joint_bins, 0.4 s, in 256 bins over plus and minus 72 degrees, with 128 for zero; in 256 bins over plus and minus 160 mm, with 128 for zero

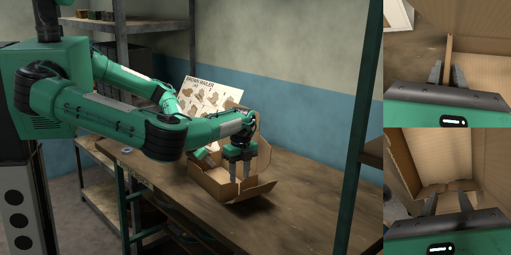R joints 77 30 -89 81 79 -82 -62, 662 -160 81, 0 0 -100, 91 41 0, 43. L joints 61 18 -92 99 23 -101 100, 589 63 34, 56 34 -75, 37 -92 -14, 26. Torso joints 707. Base. Camera 431 -1245 669, 6 94 -35, 100 -7 -1

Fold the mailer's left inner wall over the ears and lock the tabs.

128 128 128 128 128 128 128 102 126 130 130 130 125 133 132 72 128 128 128 128
